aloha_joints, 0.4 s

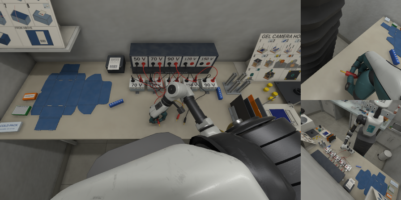R joints -3 21 95 -122 100 105, 266 -149 37, -26 -1 -96, 7 100 -2, 0, tips 18 37 105, 19 56 107, 6 45 63, -10 43 56, -22 42 51. Torso joints 428. Base. Head -20 60. Camera 55 -27 713, 46 -17 -87, -34 -94 0
[-0.056, 0.361, 1.655, -2.128, 1.738, 1.827, 0.00, 0.018, 0.037, 0.105, 0.019, 0.056, 0.107, 0.006, 0.045, 0.063, -0.010, 0.043, 0.056, -0.022, 0.042, 0.051, 0.428, 0.000, 0.000, 0.000, -0.350, 1.051]

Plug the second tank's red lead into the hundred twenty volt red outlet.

[-0.126, 0.535, 2.177, -2.156, 1.724, 1.568, 0.01, 0.021, 0.059, 0.089, 0.024, 0.033, 0.089, 0.006, 0.046, 0.061, -0.010, 0.044, 0.055, -0.022, 0.042, 0.050, 0.428, 0.000, 0.000, 0.000, -0.350, 1.051]
